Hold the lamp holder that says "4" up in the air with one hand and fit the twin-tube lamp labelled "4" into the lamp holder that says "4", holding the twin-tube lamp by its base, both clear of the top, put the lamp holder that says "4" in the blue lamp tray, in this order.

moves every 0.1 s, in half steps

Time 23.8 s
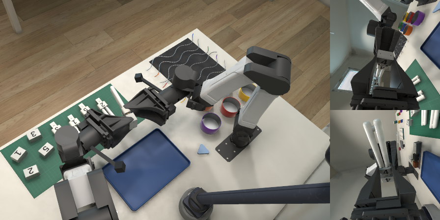C557 R499693368429496429502600493031 L504692359568498574502600501039

R550502422504454501500 L452492557500458497500
R555504416504450501500 L444492563500452497500
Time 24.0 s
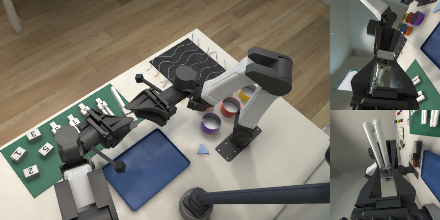C557 R499693367430496429502600493031 L504692359567498574502600501039

R560506414504446501500 L440494567500450497500
R561506413504444501500 L436494569500446494500
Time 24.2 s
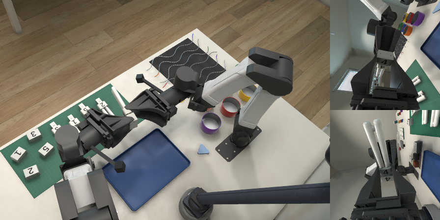C557 R500693366429496429501600493031 L504692359568498574502600501039

R561508413
hold
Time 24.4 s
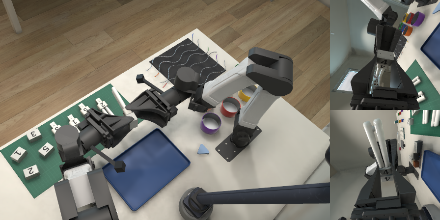C557 R500693366429495429500600493031 L503692359567498574503600501039

R558508416
L436494569
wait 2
R567506405506438500500 L427494574500442497500
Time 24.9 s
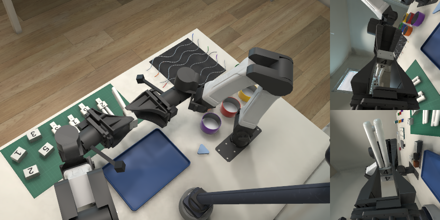C557 R500693366429495429500600493031 L503692359567498574503600501039

R575506396506434502500 L419494581500438497500
R579506394506432502500 L416494584500434497500
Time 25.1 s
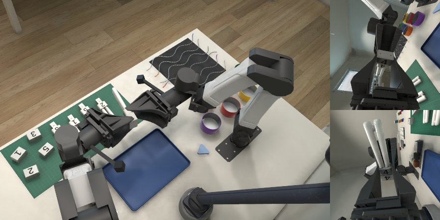C557 R500692365429495429500600492031 L503692359568498574502600501039

R582508391507428501500 L412494585498430496500
R582508391509426502500
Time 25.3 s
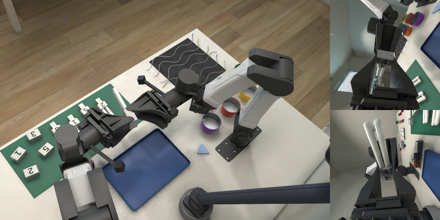C557 R500692365429494430500600492031 L503692359568498574502600501039

hold
hold
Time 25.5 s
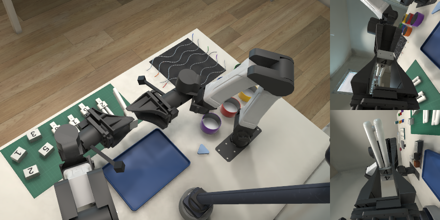C557 R501692365429494430500600491031 L503692359568498573502600501039

hold
R555506426507446501500 L443494562500448497500
R530504455504466501500 L472496536501468498500
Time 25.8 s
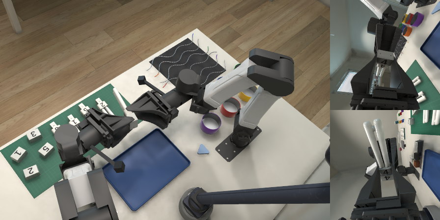C557 R500692365428494430500600492031 L503692359568498573501600501039

R515502476502480501500 L487500518500482500500
R504500493500492500500 L498502506498492499500
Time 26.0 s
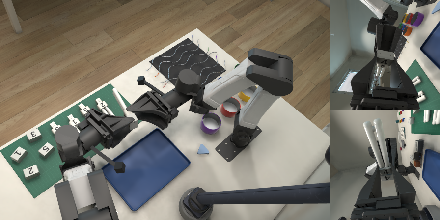C557 R500693366428494431500600492031 L504692358569498573501600501039

R496496507500500500500 L507502495500502500500
R490496518497508500500 L513504485500510500500
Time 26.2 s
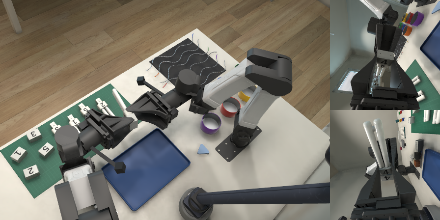C557 R500693366428494431500600492031 L505692358569498572502600501039

R491496516497510500500 L511502483
R494496510499506502500 L509502486
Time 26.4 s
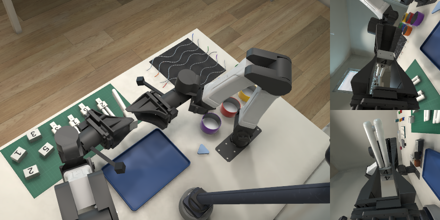C557 R499693367427494432500600491031 L505692357569498572502600501039

R499494502499502502500 L503502497499502502500
R504494493500496503500 L496502505499498502500
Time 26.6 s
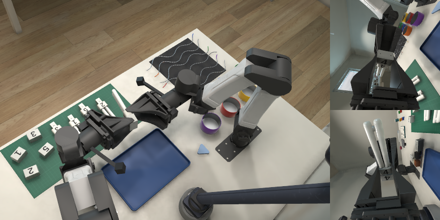C557 R500693367427494431500600491031 L505692357569498572502600501039

R504494493500496503500 L495502506500496500500
R504496495
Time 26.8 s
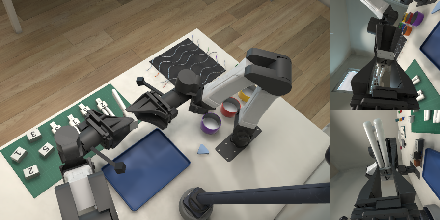C557 R500693366428494431500600491031 L504692358569498573502600501039

hold
hold
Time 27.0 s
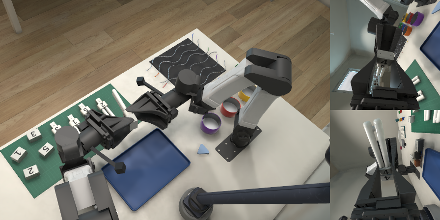C557 R500693366428494431500600491031 L504692358569498573502600501039

R503494497500498503523
hold
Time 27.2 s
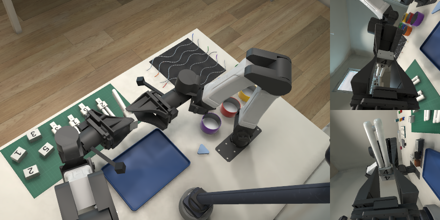C557 R500693366428494431500600491049 L504692358569498573502600501039

hold
hold
R504498501500498500500
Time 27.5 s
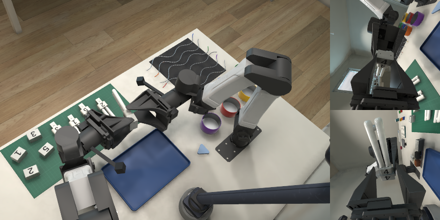C557 R500693366428494431500600491054 L504692358569498573502600501039

R510498506
R512500523497500497500
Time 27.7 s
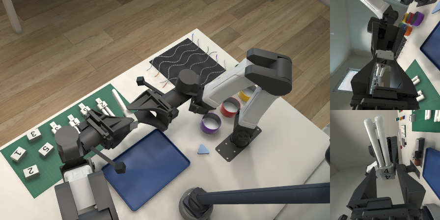C557 R501693366429494430500600491054 L504692358569498573502600501039

R510502547492504491500
R496506573483512480500
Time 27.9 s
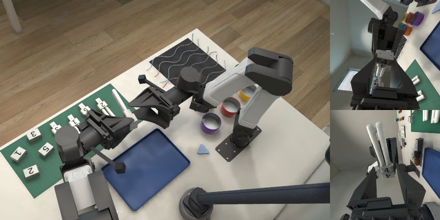C557 R501693370428494431502599489054 L504692358569498573502600501039

R474514596473520467500
R460522610465526457500
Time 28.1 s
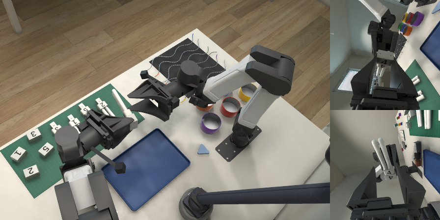C557 R500694379423496436510598482054 L504692358569498573502600501039

R455526609462530455500
R456526604459532455500
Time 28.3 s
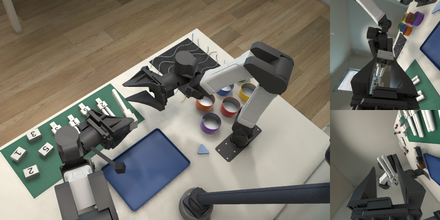C557 R496696389417500444522593469054 L504692358569498573502600501039

R460522600459534455500
R465520597459534455500 L504504517499496507500
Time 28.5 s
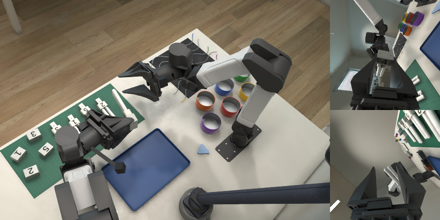C557 R492698398412506452530584455054 L504692358569498573502600501039

R472520595459536455500 L516512540497492516500
R482520589458536457500 L533522557494488532500
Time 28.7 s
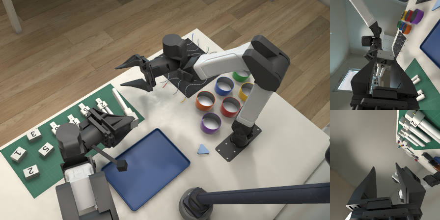C557 R489700407409513461535573441054 L506693361567501574498600500039

R489520585460536458500 L551536561490490546500
R497518578460538458500 L558546546487494559500
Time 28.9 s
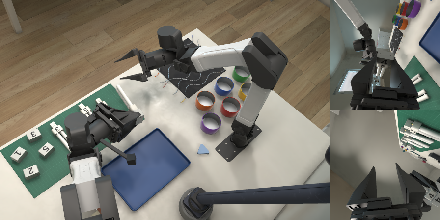C557 R488702415407521469537560429054 L510696366563512576485599496039

R505516572460540458500 L556552521484502565500
R514514564461540456500 L548550493483510567500
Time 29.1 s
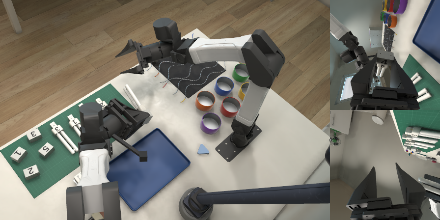C557 R488703422407530478534545418054 L516701369559529575466593491039

R521514559462540458500 L537546471484516565500
R531510553462540458500 L527540455485522564500
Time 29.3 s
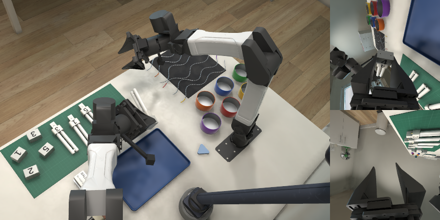C557 R489704427409540485528530409054 L519705367555546570446583488039

R542506546464542459500 L518534445485526561500
R550502540465544457500 L509526434487528559500
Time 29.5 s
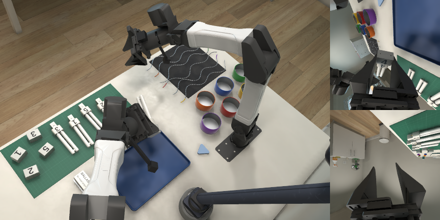C557 R493704432414550492519516403054 L522709362550559563430571489039

R557498532467544456500 L498520428487532559500
R560494525468542457500 L491516424488536558500
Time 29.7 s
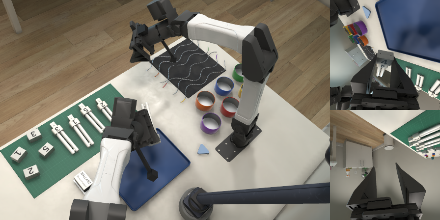C557 R498704435421561497507504400054 L522711355543571555417556493039

R561492518473540461500 L484512423488538555500
R556492511479534466500 L476506420487540552500
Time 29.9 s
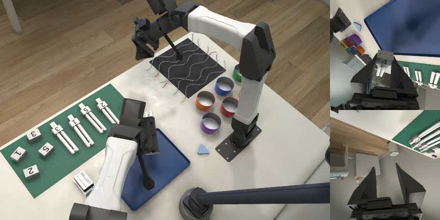C557 R503703437429570501494495400054 L521713348536580547408540502039

R546492505484526473500 L469502419487542552500
R530494502489516483500 L465510423487542549500
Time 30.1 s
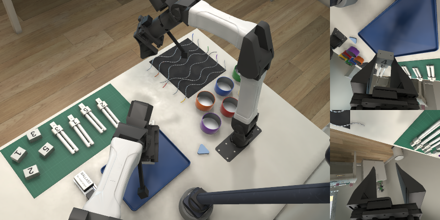C557 R508702437436577503485491402054 L518713340528588539404525513039

R516496500 L465526433488538545500
L472552450491530532500
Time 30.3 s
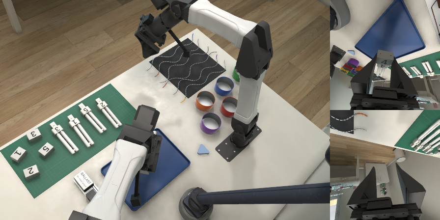C557 R509702437438579503482489402054 L515715333519593532404511524039

L484584473496516517500
L493592489
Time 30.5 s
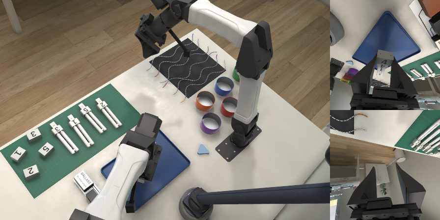C557 R510702437438579503482489402054 L513722330515595528405506530039

L497576500
L497552500
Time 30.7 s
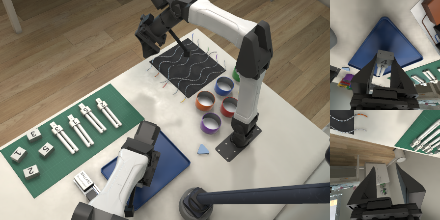C557 R510702437438579503482489402054 L513730329514595529405505530039

L497534500
L497522500
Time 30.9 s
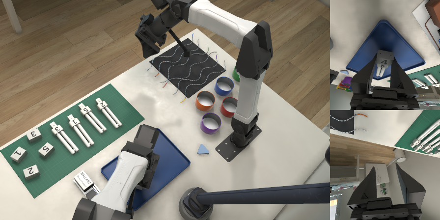C557 R510702437438579503482489402054 L513733329514595529405505530039

L499516502
L500510503
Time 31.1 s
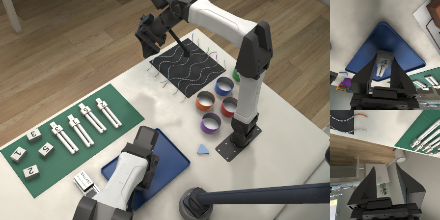C557 R510702437438579503482489402054 L513735329514595529405505530039

hold
hold
L499504504502502501521
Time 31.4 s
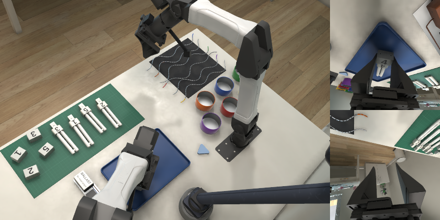C557 R510702437438579503482489402054 L513735329514595528405505530039

L499500504
hold
